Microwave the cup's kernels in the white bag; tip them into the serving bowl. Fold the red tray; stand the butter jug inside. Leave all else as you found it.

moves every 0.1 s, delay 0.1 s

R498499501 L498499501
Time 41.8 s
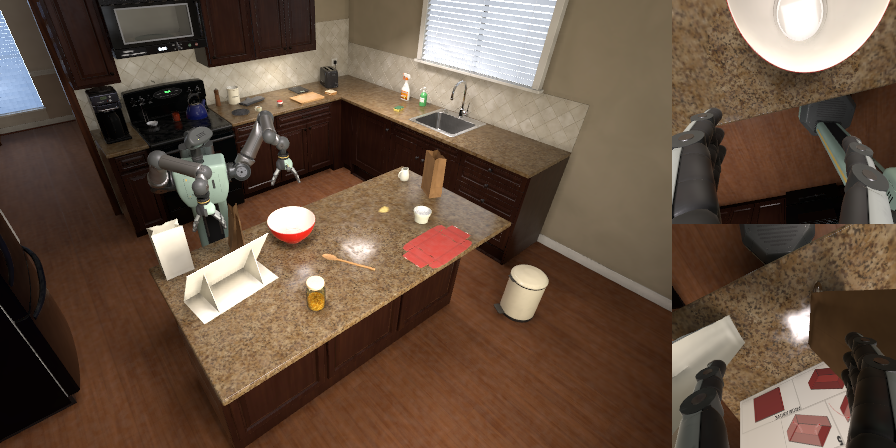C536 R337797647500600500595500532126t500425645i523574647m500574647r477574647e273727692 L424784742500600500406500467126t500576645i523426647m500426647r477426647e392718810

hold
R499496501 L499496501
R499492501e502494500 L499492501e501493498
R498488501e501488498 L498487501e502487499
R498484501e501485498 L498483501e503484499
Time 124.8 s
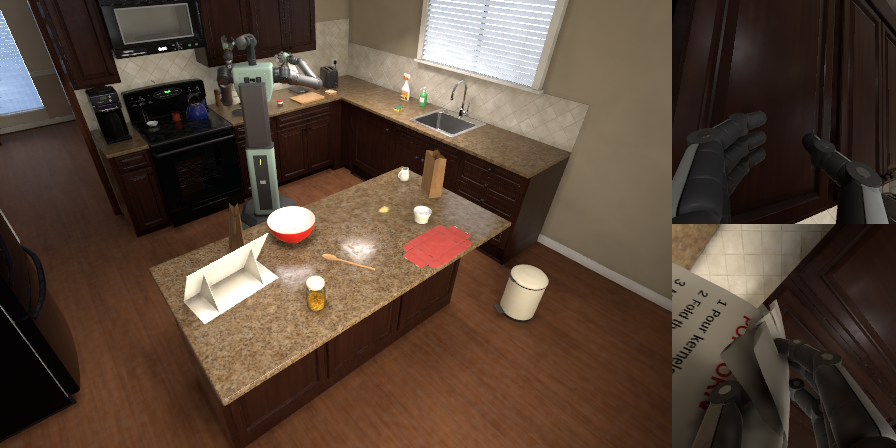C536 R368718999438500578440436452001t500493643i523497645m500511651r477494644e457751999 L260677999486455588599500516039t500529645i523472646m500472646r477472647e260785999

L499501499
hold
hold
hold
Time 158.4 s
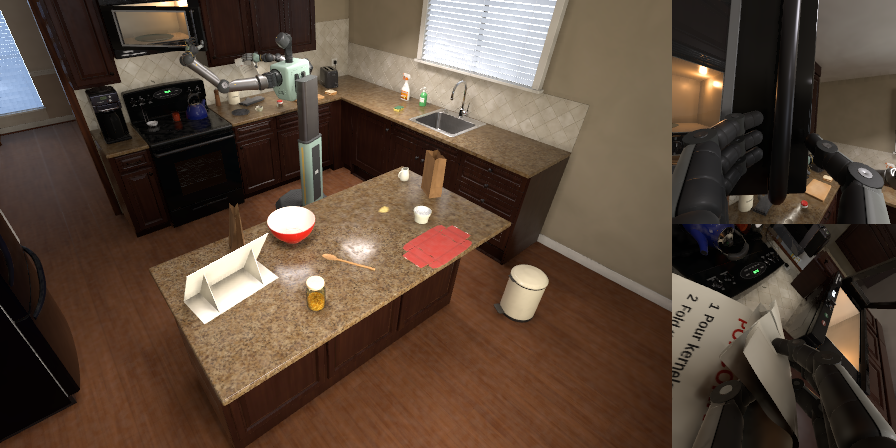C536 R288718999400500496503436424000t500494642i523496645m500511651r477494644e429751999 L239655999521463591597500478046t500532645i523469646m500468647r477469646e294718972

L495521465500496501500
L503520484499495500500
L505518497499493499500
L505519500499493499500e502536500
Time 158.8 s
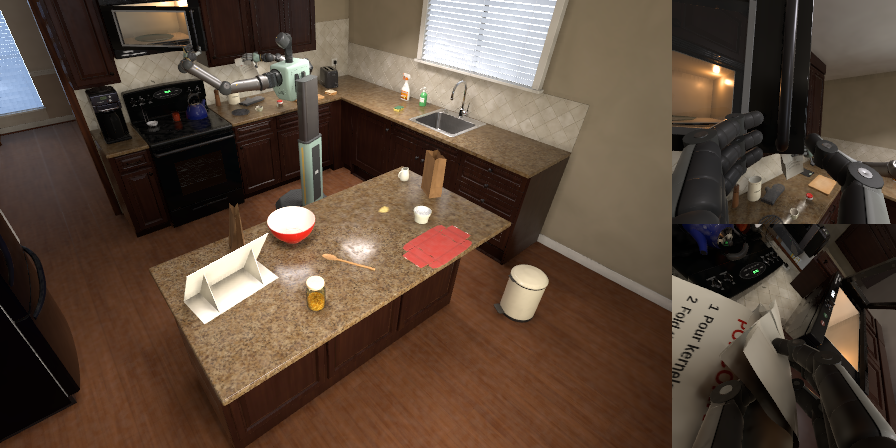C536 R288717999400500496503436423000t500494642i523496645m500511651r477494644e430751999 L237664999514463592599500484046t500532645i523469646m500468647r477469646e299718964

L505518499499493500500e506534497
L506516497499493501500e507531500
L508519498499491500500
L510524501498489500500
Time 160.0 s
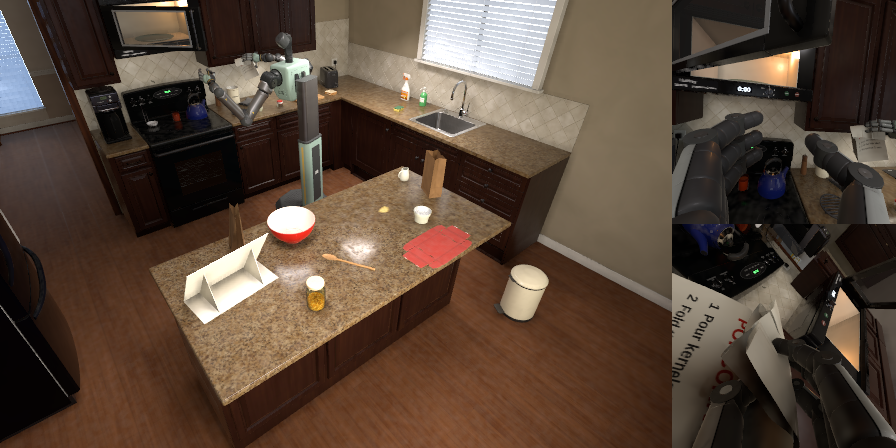C536 R288718999400500496503436424000t500494642i523496645m500511651r477494644e429751999 L246710999451474583586500551046t500533645i523469646m500468647r477469646e325784978

hold
hold
hold
hold
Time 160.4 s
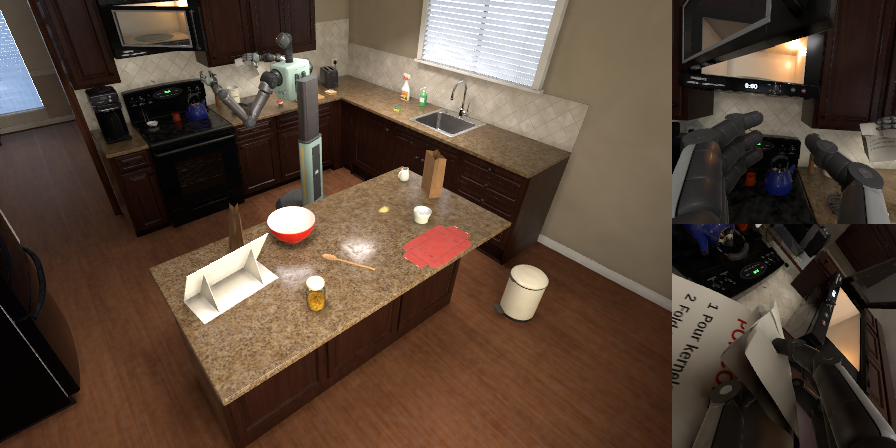C536 R288718999400500496503436424000t500494642i523496645m500511651r477494644e429751999 L246712999448474581584500554046t500533645i523469646m500468647r477469646e329789981

hold
L503497500
L502498499
L501499499
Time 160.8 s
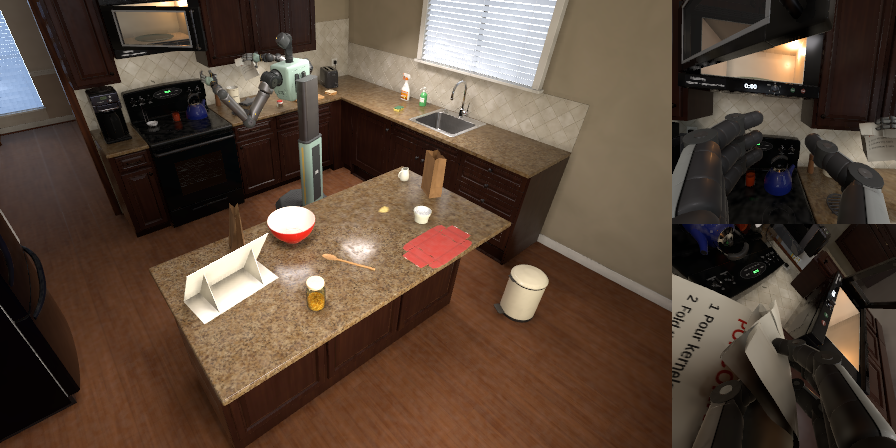C536 R288718999400500496503436424000t500494642i523496645m500511651r477494644e429751999 L247712999448474582584500554046t500533645i523469646m500468647r477469646e329788981

hold
hold
R522475511503508504500
R542452523505516507500
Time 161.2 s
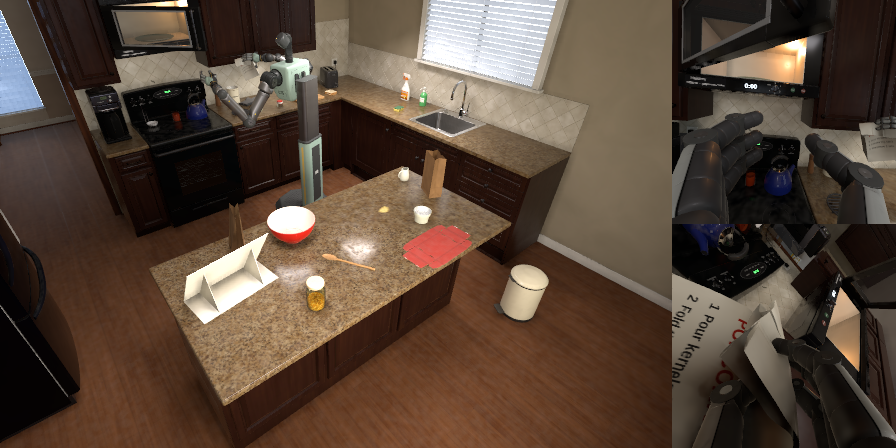C536 R289717999400500497502436423000t500494642i523496645m500511651r477494644e429751999 L246712999448474582584500554046t500533645i523469646m500468647r477469646e329788981

R552442527506520509500
R550441526506520509500
R544438519506519508500
R536434510506518508500
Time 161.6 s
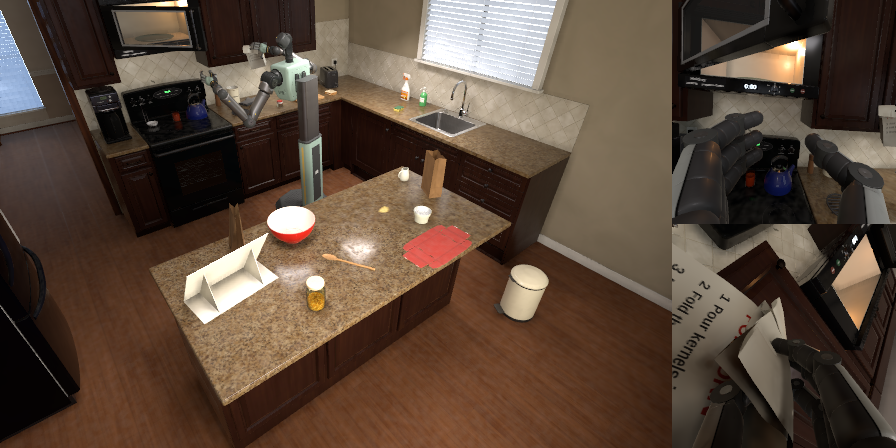C536 R310691999404486525487442420000t500494642i523496645m500511651r477494644e443743999 L247711999448474582584500554046t500533645i523469646m500468647r477469646e329788981

R528429498506516508500
R521427487506514507500e464474507
R517426479507513506500
R514425474507512505500
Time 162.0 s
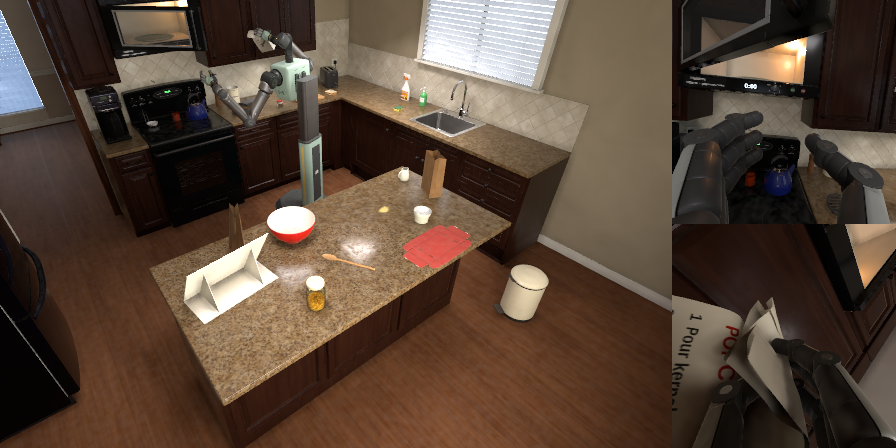C536 R322661999415473544475447419000t500494642i523496644m500511651r477494644e436733999 L246712999448474582584500554046t500533645i523469646m500468647r477469646e329788981

R511425471506511504500
R511425470506511505500
R511426470506511505500e449440478
R511431473505510504500e459442474
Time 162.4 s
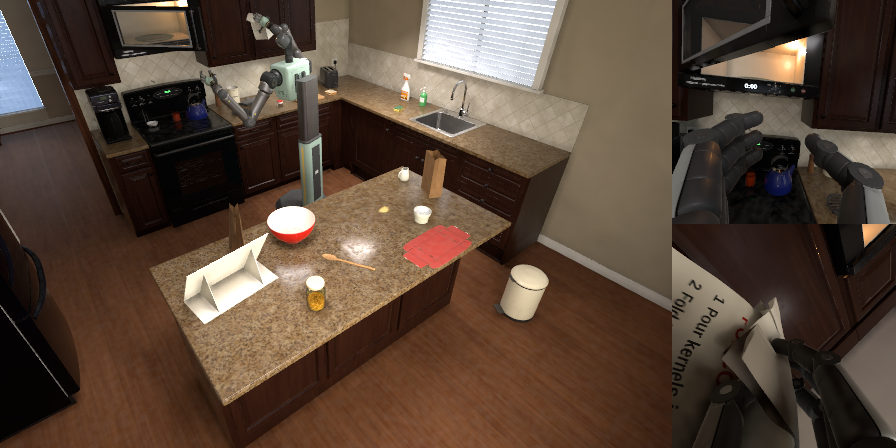C536 R326628999425462555465453419000t500494642i523496645m500511651r477494644e409712999 L246712999448474581584500554046t500533645i523469646m500468647r477469646e329788981

R509456482503506502500e477464482
R505486494501502501500
hold
hold
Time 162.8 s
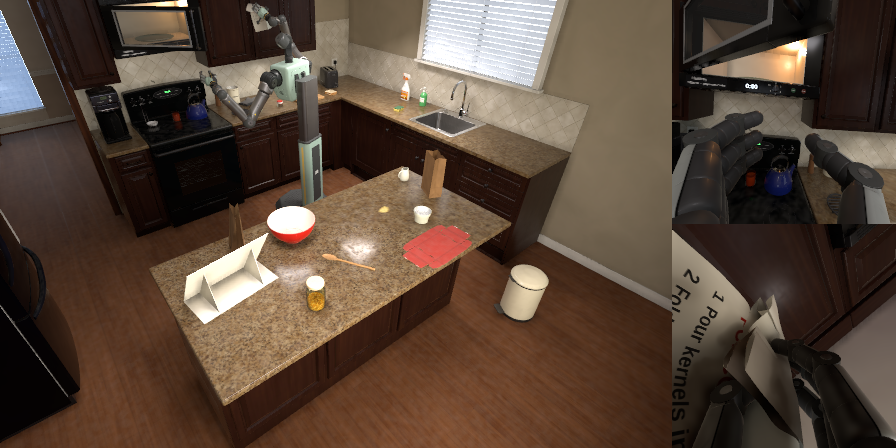C536 R328613999431458558460455420000t500494643i523495644m500511651r477494644e398696999 L246712999448474581584500554046t500533645i523469646m500468647r477469646e329788981

hold
hold
hold
R503500499
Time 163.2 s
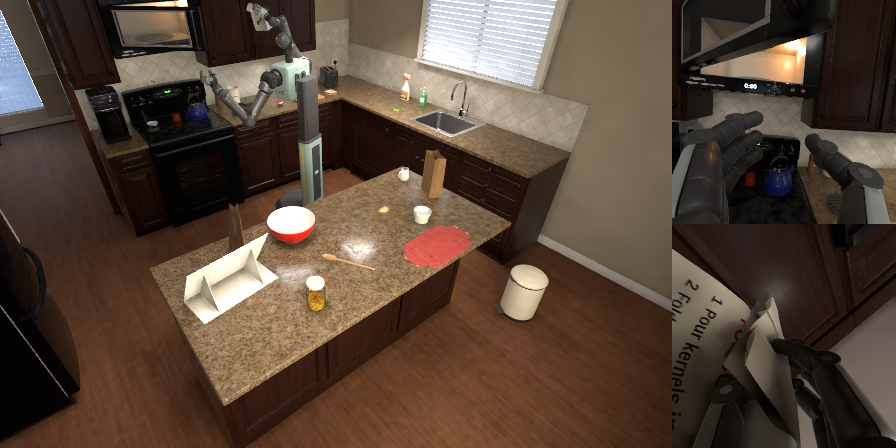C536 R329613999431458559460455420000t500493643i523495644m500511651r477494644e398696999 L246712999448474582584500554046t500533645i523469646m500468647r477469646e329788981

hold
hold
hold
hold
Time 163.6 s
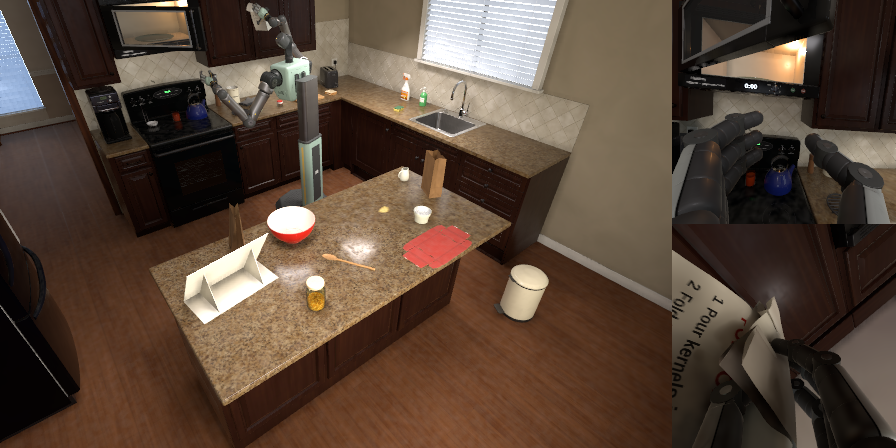C536 R329614999431458558460455420000t500493643i523495644m500511650r477494644e399697999 L246712999448474582584500554046t500533645i523469646m500468647r477469646e329788981

hold
hold
hold
hold
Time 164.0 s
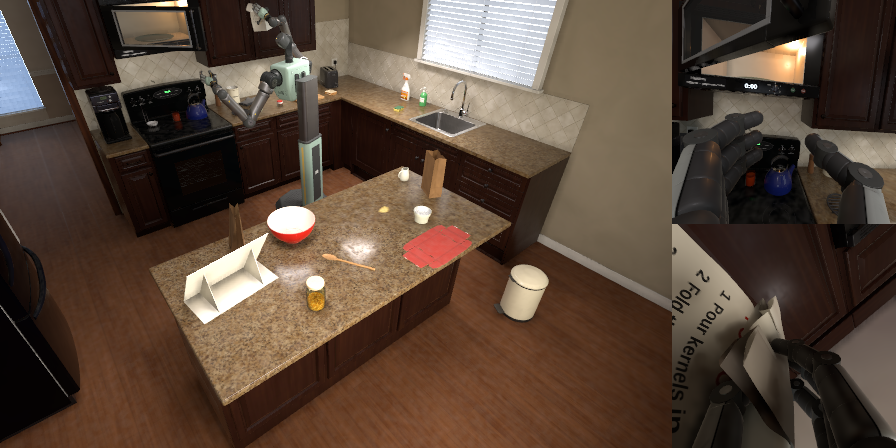C536 R328614999431458558460455420000t500492643i523495645m500511650r477494644e399697999 L246712999448474582584500554046t500533645i523469646m500468647r477469646e329788981

hold
hold
hold
hold
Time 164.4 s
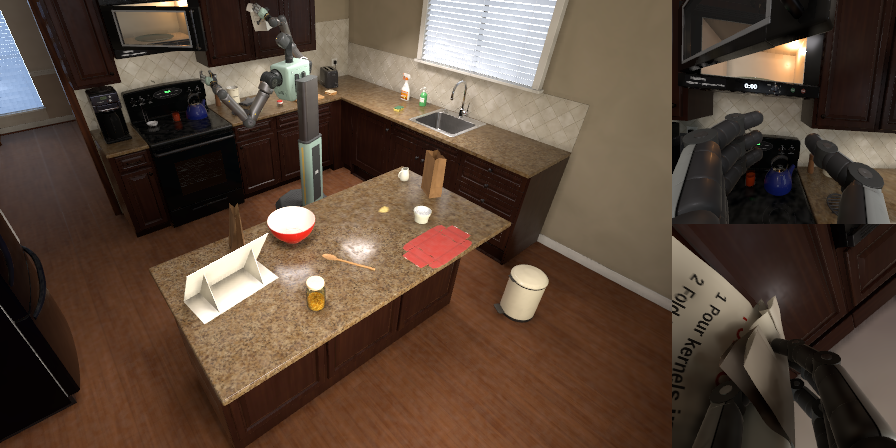C536 R329614999431458558460455420000t500492643i523495644m500510650r477494644e399697999 L246712999448474582584500554046t500533645i523469646m500468647r477469646e329788981

hold
hold
hold
hold
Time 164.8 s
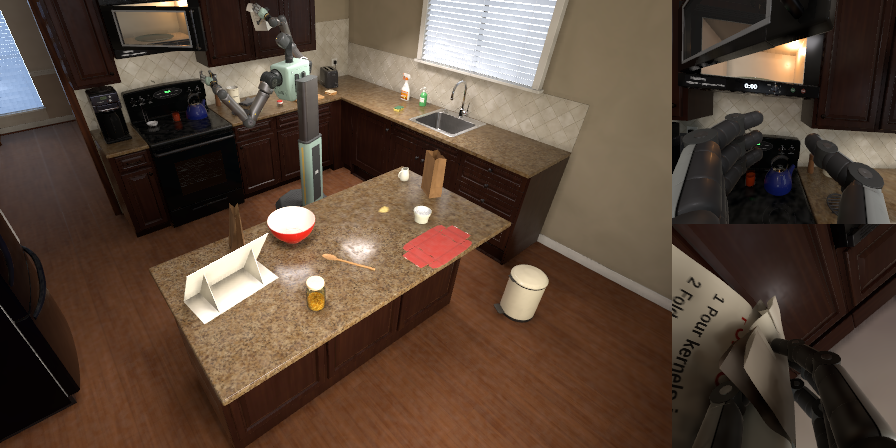C536 R329614999431458558460455420000t500492643i523495644m500510650r477494644e399697999 L246712999448474582584500554046t500533645i523469646m500468647r477469646e329788981

hold
hold
hold
hold
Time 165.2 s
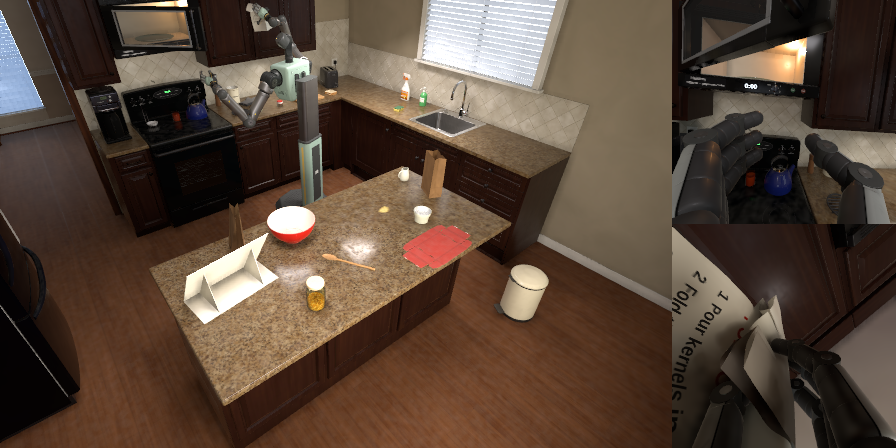C536 R329614999431458558460455420000t500493643i523495645m500511650r477494644e399697999 L246712999448474582584500554046t500533645i523469646m500468647r477469646e329788981

hold
hold
hold
hold
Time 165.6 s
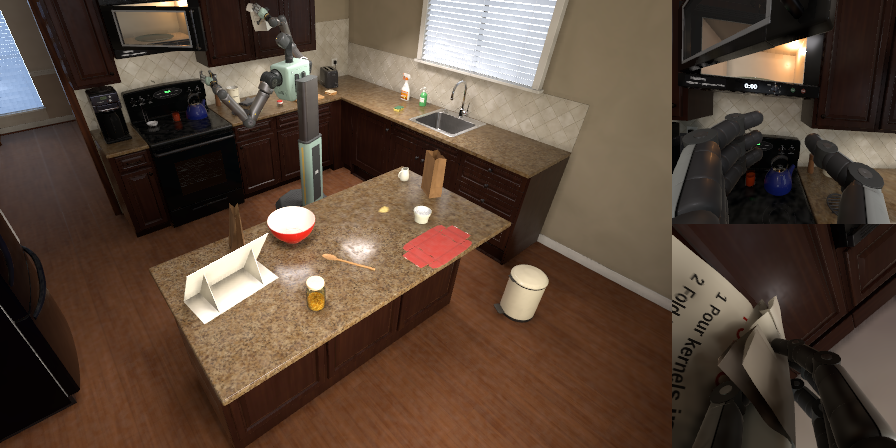C536 R329614999431458558460455420000t500493643i523495644m500511650r477494644e399697999 L246712999448474582584500554046t500533645i523469646m500468647r477469646e329788981

hold
hold
hold
hold
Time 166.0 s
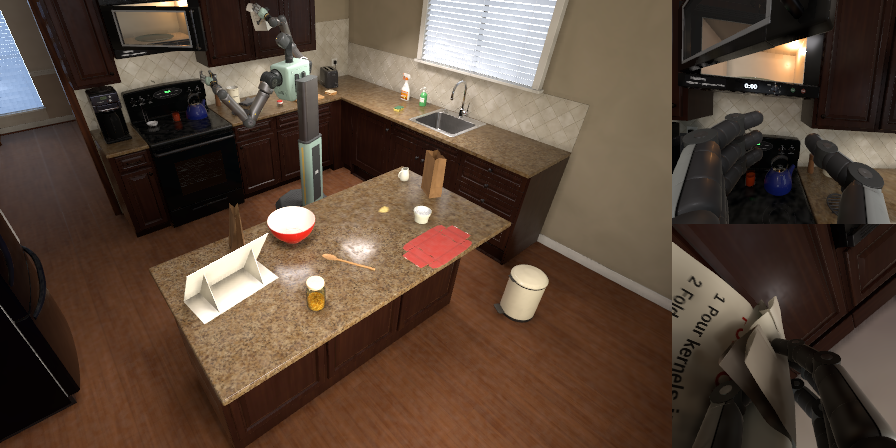C536 R329614999431458558460455420000t500493643i523495644m500511650r477494644e399697999 L246712999448474582584500554046t500533645i523469646m500468647r477469646e329788981

hold
hold
hold
hold
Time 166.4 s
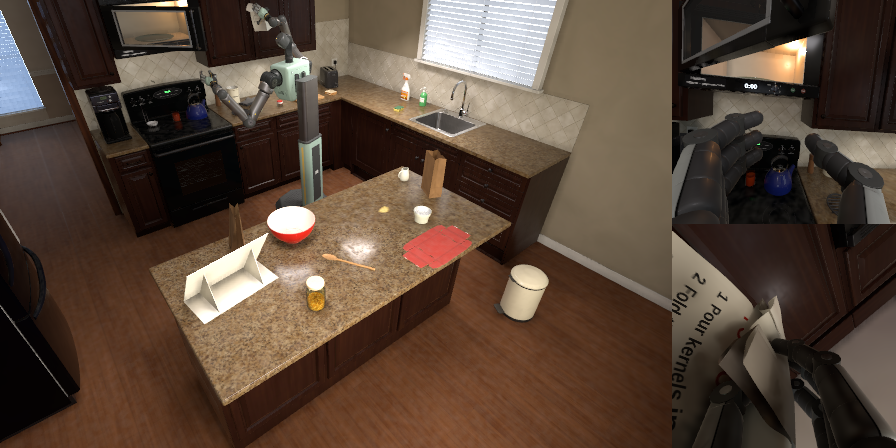C536 R329614999431458558460455420000t500493643i523495645m500511650r477494644e399697999 L246712999448474582584500554046t500533645i523469646m500468647r477469646e329788981

hold
hold
hold
hold
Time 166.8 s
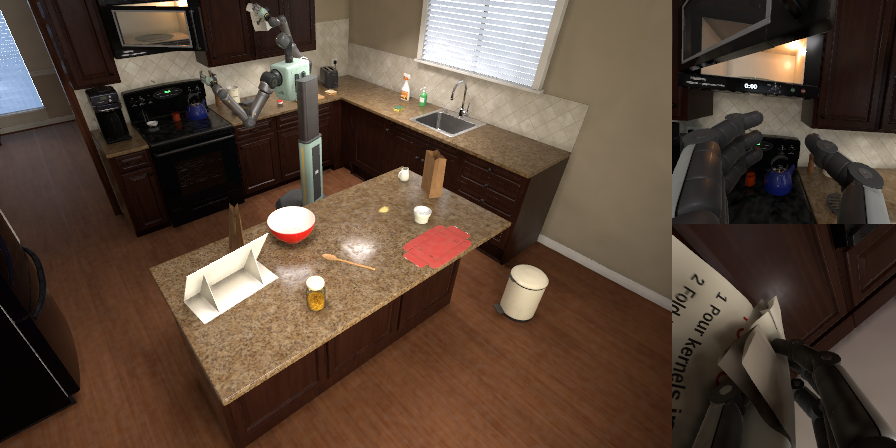C536 R329614999431458558460455420000t500493643i523495645m500511650r477494644e399697999 L246712999448474582584500554046t500533645i523469646m500468647r477469646e329788981

hold
hold
hold
hold
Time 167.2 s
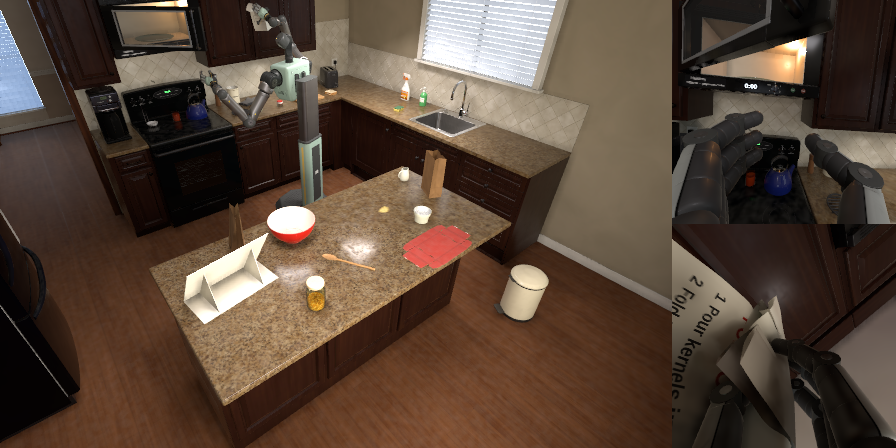C536 R329614999431458558460455420000t500493643i523495645m500511650r477494644e399697999 L246712999448474582584500554046t500533645i523469646m500468647r477469646e329788981

hold
hold
hold
hold
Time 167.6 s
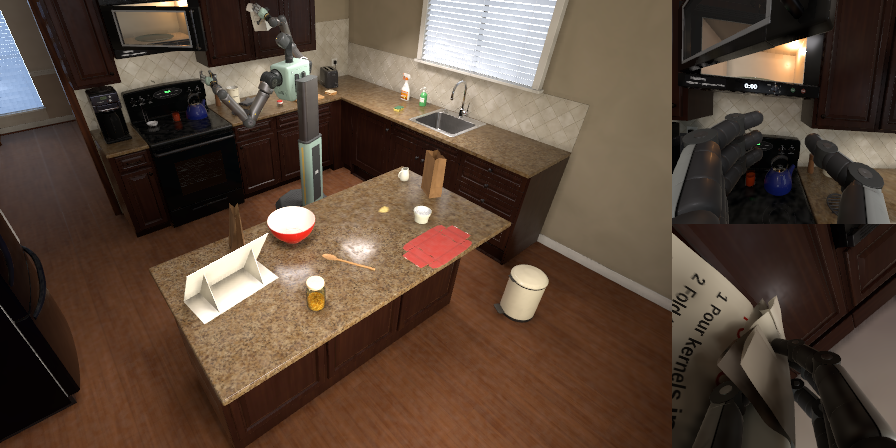C536 R329614999431458558460455420000t500493643i523495645m500511650r477494644e399697999 L246712999448474582584500554046t500533645i523469646m500468647r477469646e329788981

B502501501
B508505505
B515511510
B523516515
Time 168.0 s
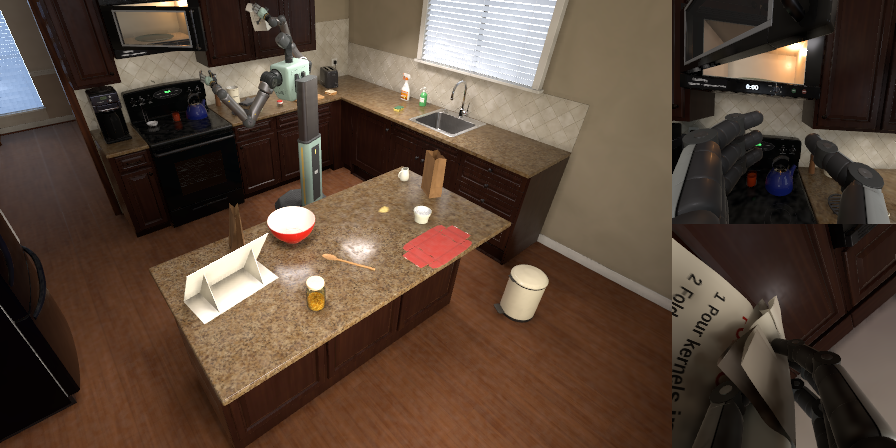C536 R327613999430457558461455420000t500493643i523495645m500511650r477494644e396697999 L246711999448474581584500554046t500533645i523469646m500468647r477469646e328788980

B530521519
B536526524
B541530527
B546533530
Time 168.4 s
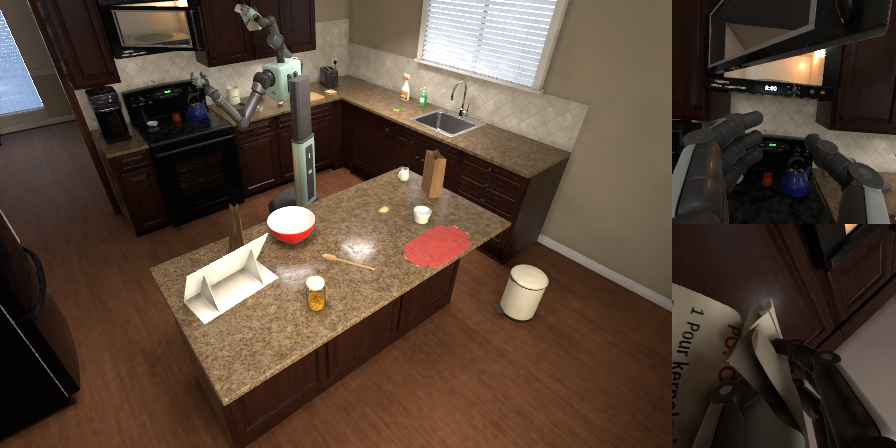C536 R300614999427458553466455417000t500493643i523496645m500511650r477494644e374697999 L229712999442474577580500560046t500533645i523469646m500468647r477469646e317788974

B549536532
B552539535
B553539536
B553539536
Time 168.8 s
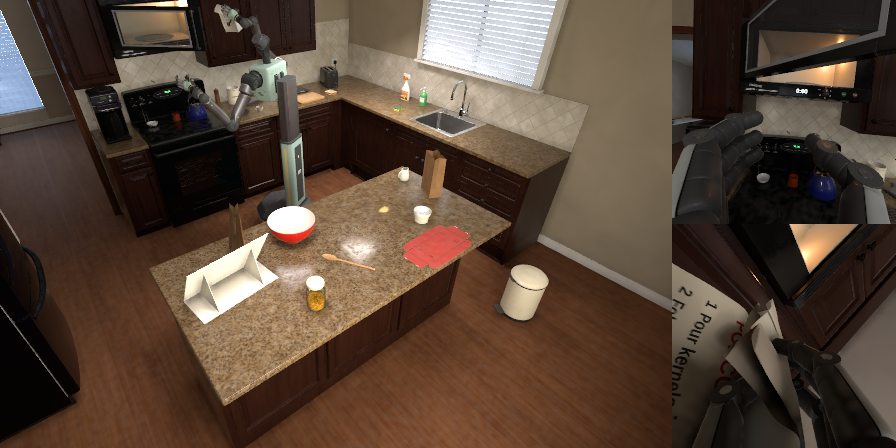C536 R262614999422458546475455414000t500493643i523496645m500511650r477494644e334697999 L207712996435474571574500567046t500533645i523469646m500468647r477469646e299788962

B553539535
B552538534
R504499499 B548535532
B544533530
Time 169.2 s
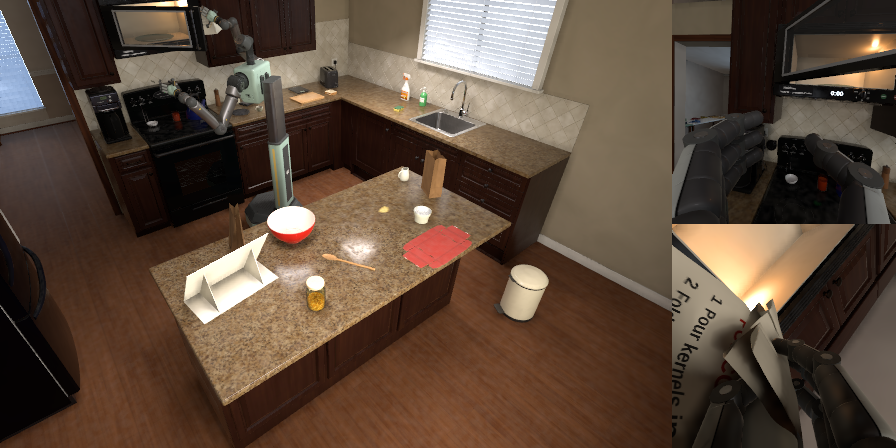C536 R222614999417458537484455412000t500493643i523496645m500511650r477494644e292697999 L185712970428474564566500575046t500533645i523469646m500468647r477469646e281788948

B540529527
B534525523
B529520519
B522515514
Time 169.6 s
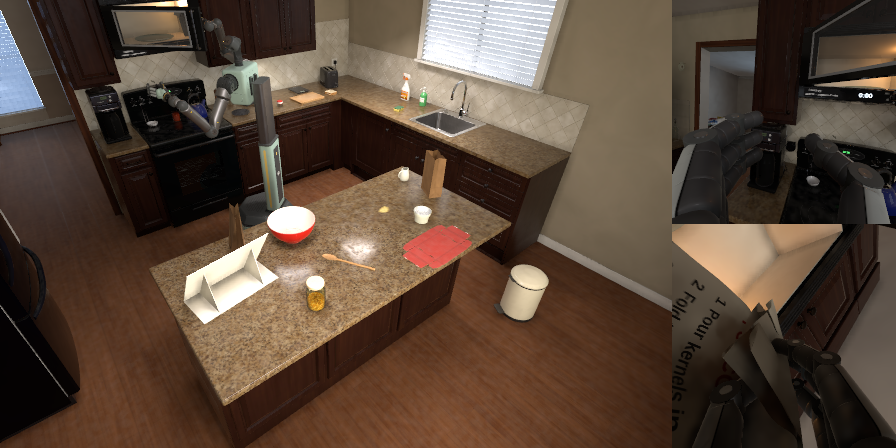C536 R195614999415458530491455411000t500493643i523496645m500511650r477494644e261697999 L171712950423474558560500580046t500533645i523469646m500468647r477469646e268788935

B514510509
B507505504
hold
hold
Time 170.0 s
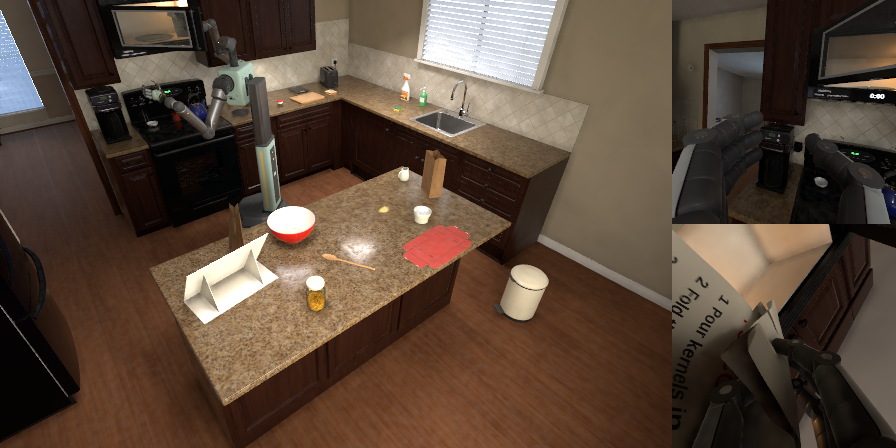C536 R187614999414458528493455411000t500493643i523496645m500511650r477494644e250697999 L167712944422474556558500581046t500533645i523469646m500468647r477469646e263788930

hold
hold
hold
R500500500
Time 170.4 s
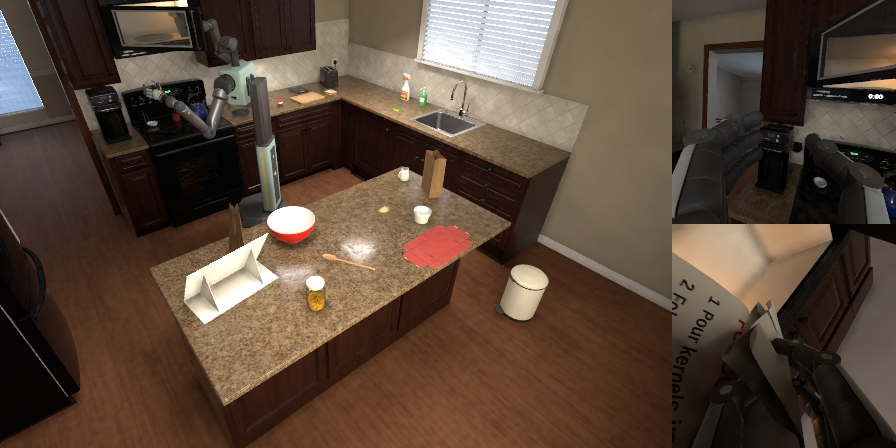C536 R189614999414458528493455411000t500493643i523496645m500511650r477494644e250697999 L168712945422474556558500581046t500533645i523469646m500468647r477469646e263788930

R494499503500501499500
R476498508499504497500
R458498514498506496500
R451499518498506496500
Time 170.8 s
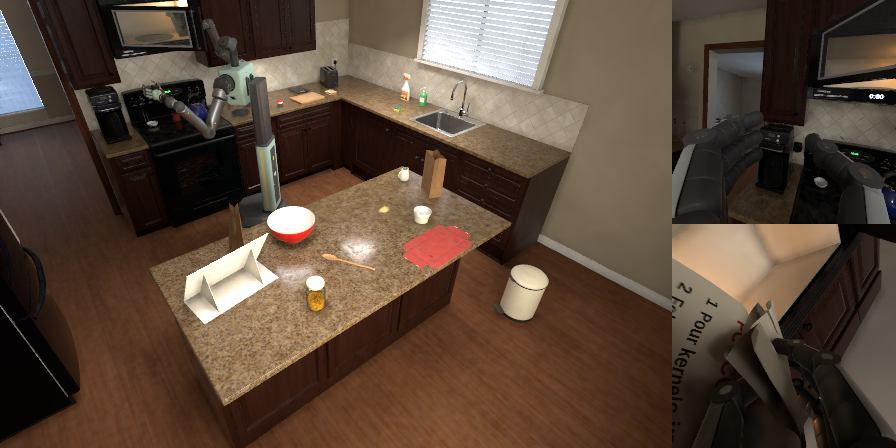C536 R180613999414461532488454412000t500493643i523496645m500511650r477494644e251696999 L168712945422474556558500581046t500533645i523469646m500468647r477469646e263788930

R449499521499504496500
R450500523499500498500e509486503
R453500523500497499500e507490502
R455500526500496500500e501494498
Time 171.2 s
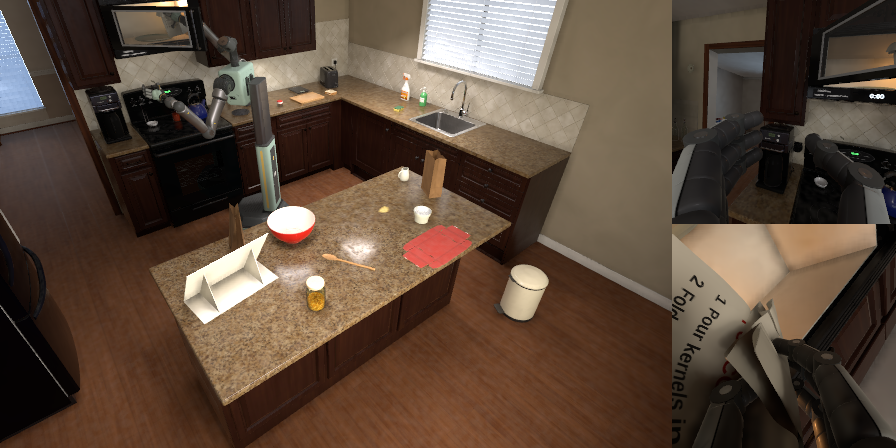C536 R160613999414466537481453414000t500493643i523496645m500511650r477494644e255690999 L167712945422474556558500581046t500533645i523469646m500468647r477469646e263788930

R454500527500495501500e495497494
R453500526501495501500e490498489
R453500525501495500500e486496483
R453501524500495500500e482494476
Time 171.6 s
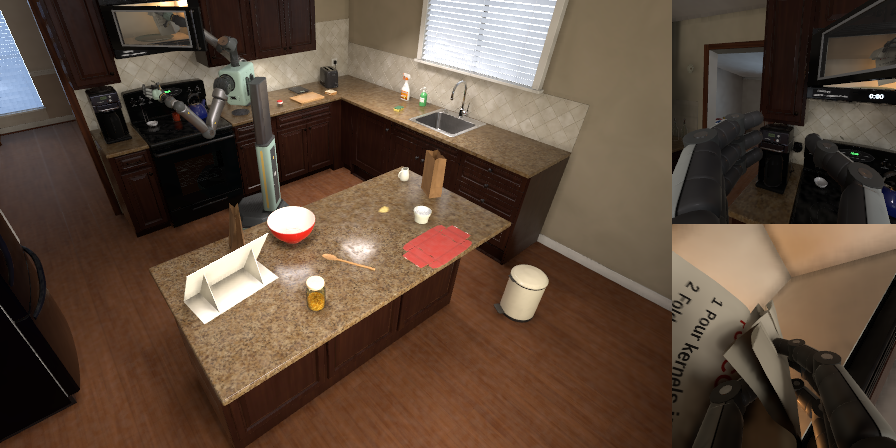C536 R136613999411466532487453413000t500493643i523496645m500511650r477494644e254687999 L168712945422474556558500581046t500533645i523469646m500468647r477469646e263788930

R456500522500495501500
R467499517501496501500
R475499513500497500500
R478500512500497500500
